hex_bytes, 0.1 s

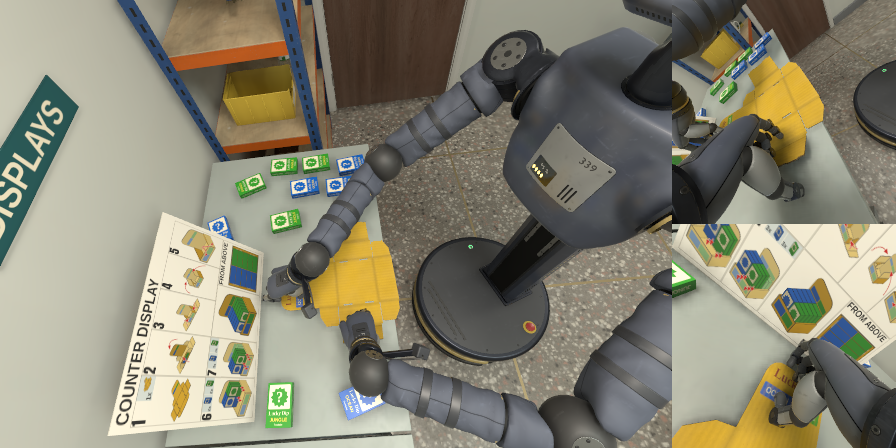R -209 816 244, 6 100 1, -99 6 -9, 26, tips 16 19 106, 16 77 108, 6 44 74, -10 40 66, -22 39 60. L -13 812 146, 0 100 -4, 20 -4 -98, 52, tips 15 -1 125, 15 -92 125, 6 -43 75, -10 -40 66, -21 -39 59. Base. Camera 829, -9 87 49, 99 11 0

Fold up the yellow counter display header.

8007F17AD800800800C13800800800800800800800800800800800800800800800800800800800800800762800800800800800800800800800800800800800800800800800800
